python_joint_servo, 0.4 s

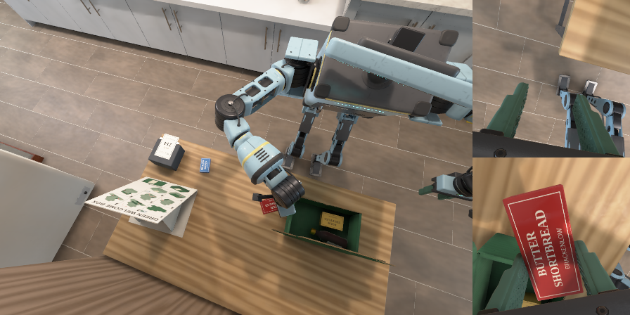R joints 135 36 -99 91 -79 90 -66, 554 -193 952, 0 0 -100, -86 -50 0, 49. L joints 143 70 -98 128 -75 95 -122, 389 307 973, 0 -1 -100, -1 -100 1, 50. Torso joints 361. Base. Camera 699 -256 1771, -32 -16 -94, -27 96 -7
right.servo_j([2.350, 0.630, -1.727, 1.591, -1.370, 1.565, -1.153])
right.gripper.move(0.049)
left.servo_j([2.498, 1.219, -1.706, 2.241, -1.314, 1.662, -2.124])
left.gripper.move(0.050)
torso.move(0.361)
base.move(0.000, 0.000, 0.000)

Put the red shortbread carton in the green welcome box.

right.servo_j([2.318, 0.415, -1.681, 1.515, -1.375, 1.560, -1.638])
right.gripper.move(0.040)
left.servo_j([2.499, 1.219, -1.705, 2.242, -1.313, 1.663, -2.124])
